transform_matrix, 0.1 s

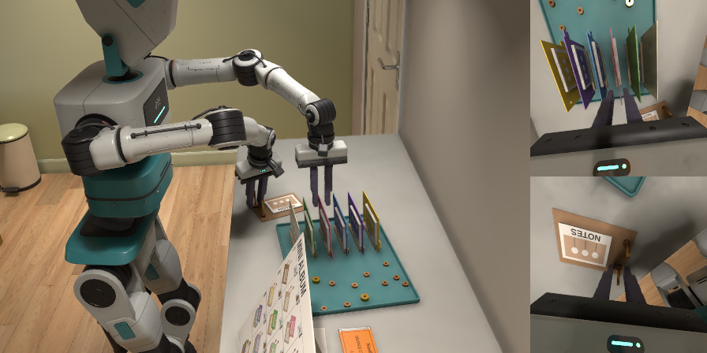R 357 140 839, -17 24 -96, -83 -56 0, 24. L 560 6 928, -1 0 -100, -97 -23 1, 22. Base. Camera 592 -1345 1761, -12 87 -49, 99 10 -6
right matrix: 0.539 -0.826 -0.166 0.357 -0.790 -0.564 0.241 0.140 -0.293 0.001 -0.956 0.839; gripper: 0.024
left matrix: 0.226 -0.974 -0.005 0.560 -0.974 -0.226 -0.001 0.006 0.000 0.005 -1.000 0.928; gripper: 0.022
base: 0.000 0.000 0.000

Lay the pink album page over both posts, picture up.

right matrix: 0.539 -0.826 -0.165 0.357 -0.790 -0.563 0.242 0.140 -0.293 0.000 -0.956 0.839
left matrix: 0.225 -0.974 -0.002 0.560 -0.974 -0.225 -0.002 0.006 0.001 0.002 -1.000 0.920
